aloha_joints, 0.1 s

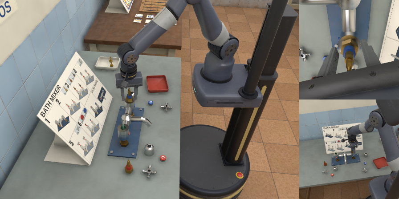R joints -26 43 83 0 55 -74, 495 209 949, 0 0 -100, 99 17 0, 45. Torso joints 549. Base. Camera 430 1111 1732, -2 -75 -66, -100 1 2
[-0.448, 0.745, 1.442, -0.003, 0.956, -1.289, 0.41, 0.549, 0.000, 0.000, 0.000]

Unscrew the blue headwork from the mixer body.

[-0.450, 0.741, 1.447, -0.004, 0.948, -0.772, 0.41, 0.549, 0.000, 0.000, 0.000]
